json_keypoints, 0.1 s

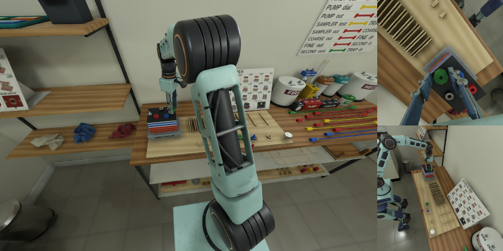R 566 135 196, 0 0 -100, -89 46 0, 44. Base. Camera -1 124 639, 68 -9 -73, -14 -99 0
{"arm": {"points": [565.5, 134.6, 315.5, 594.0, 120.0, 195.5, 537.2, 149.5, 195.5]}, "base": [0.0, 0.0, 0.000]}

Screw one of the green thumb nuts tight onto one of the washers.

{"arm": {"points": [564.3, 135.5, 316.3, 592.9, 120.6, 196.4, 536.5, 150.5, 196.2]}}
